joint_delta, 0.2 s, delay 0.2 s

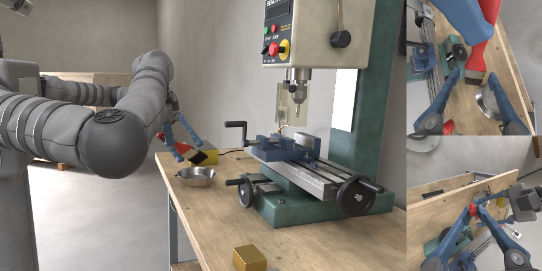R joints 79 44 -65 123 -120 87 54, 476 -43 220, 24 54 -81, -4 84 54, 13. L joints 79 40 -79 119 -139 72 -64, 553 16 163, 47 -49 -73, -63 40 -67, 74. Camera 320 -916 418, 28 94 -21, 96 -29 1

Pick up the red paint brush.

R486536526506529493505487 L525553517550534523488500
